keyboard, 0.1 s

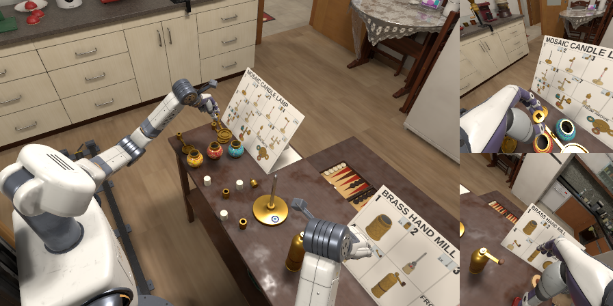R 265 733 354, 0 100 0, 87 0 49, 96, tips 15 -12 123, 21 106 124, 4 106 125, -13 107 122, -28 104 102. L -59 826 1006, 45 89 -10, 0 -11 -99, 19, tips 15 -29 124, 24 -62 125, 6 -64 125, -10 -42 56, -22 -41 51. Base. Camera 1044, 0 72 69, 100 0 0

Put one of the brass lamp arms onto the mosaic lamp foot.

L> d13 r8 s18 e1 x15
